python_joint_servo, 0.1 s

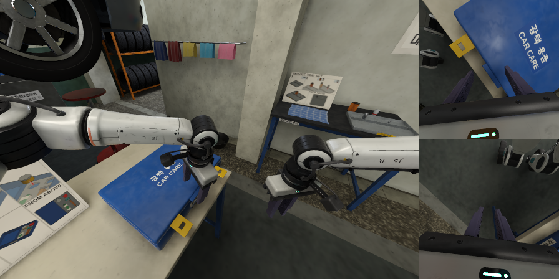R joints 109 62 -120 127 -91 74 -119, 354 -257 98, 0 0 -100, -4 100 0, 32. L joints 101 6 -105 90 -88 84 20, 453 6 132, 13 15 -98, 87 45 19, 83. Torso joints 375. Base. Camera 157 -12 560, 80 -11 -59, -13 -99 0
right.servo_j([1.895, 1.079, -2.102, 2.222, -1.597, 1.284, -2.074])
right.gripper.move(0.032)
left.servo_j([1.755, 0.103, -1.829, 1.570, -1.536, 1.469, 0.356])
left.gripper.move(0.083)
torso.move(0.375)
base.move(0.000, 0.000, 0.000)

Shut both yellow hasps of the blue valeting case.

left.servo_j([1.750, 0.143, -1.815, 1.667, -1.529, 1.462, 0.159])
left.gripper.move(0.054)
